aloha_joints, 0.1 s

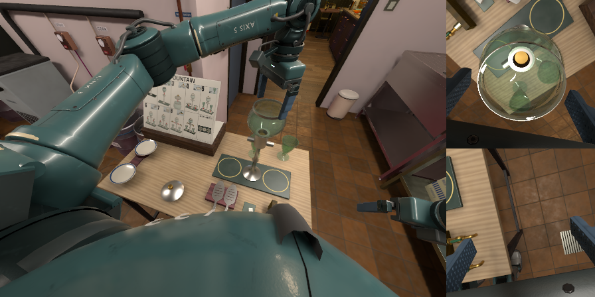R joints 55 88 -67 136 -115 69 51, 363 -328 243, 34 1 -94, 1 -100 -1, 110. L joints 98 12 -81 71 -86 103 -170, 516 31 400, 0 0 -100, 77 64 0, 110. Torso joints 497. Base. Head 20 49. Camera 103 27 642, 62 23 -75, 35 -94 0
[1.716, 0.211, -1.410, 1.244, -1.496, 1.795, -2.961, 1.00, 0.955, 1.533, -1.165, 2.369, -2.007, 1.206, 0.898, 1.00, 0.497, 0.000, 0.000, 0.000, 0.356, 0.850]

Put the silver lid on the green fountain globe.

[1.742, 0.209, -1.399, 1.230, -1.484, 1.815, -2.929, 1.00, 0.955, 1.533, -1.165, 2.369, -2.007, 1.206, 0.898, 1.00, 0.497, 0.000, 0.000, 0.000, 0.356, 0.850]
